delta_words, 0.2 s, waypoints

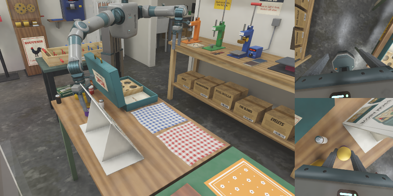R -356 665 1074, 17 99 -4, -26 0 -96, 53. L 251 434 1698, 0 100 0, -43 0 -90, 128. Base. Camera 1526, 1 48 88, 100 -2 0

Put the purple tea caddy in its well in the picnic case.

R up 41 cw 3 close 10 L right 0 tipaway 0 B500500500
